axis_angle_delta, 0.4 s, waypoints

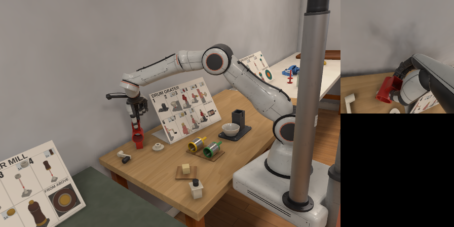R 764 276 961, 1 0 -100, 86 -50 0, 40, tips 21 34 177, 34 95 178, 9 95 178, -14 57 94, -30 55 85. Base. Camera -344 793 1480, 77 -52 -37, -59 -80 -11

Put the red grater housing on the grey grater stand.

position: 0.0 0.0 0.0; gripper: 2.2; thumb: 0.2 2.6 -0.7; index: -0.2 -1.5 -0.4; middle: 0.0 -1.1 -0.5; ring: 0.0 0.0 -0.4; little: 0.0 0.0 -0.4
base: 0.0 0.0 0.0
